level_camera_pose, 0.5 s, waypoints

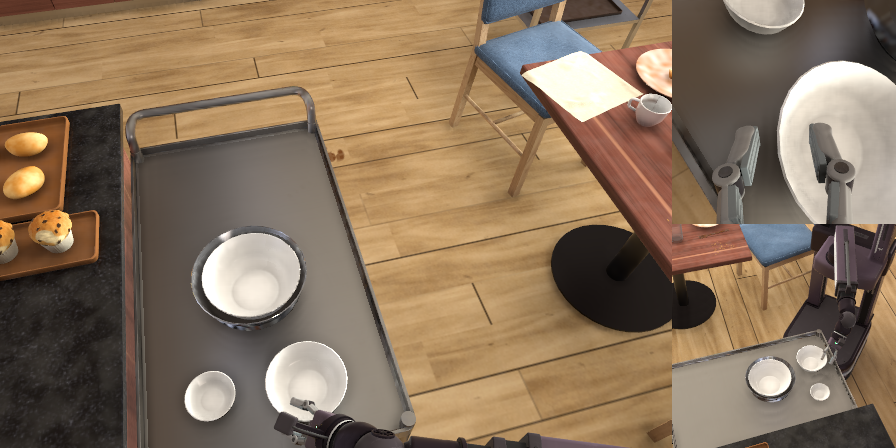R -63 844 251, -63 62 47, 31 -36 88, 32. Camera 1757, 0 80 60, 100 0 0
R484711313437562547531464588032

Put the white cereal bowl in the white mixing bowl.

R484714314443567547530464588032
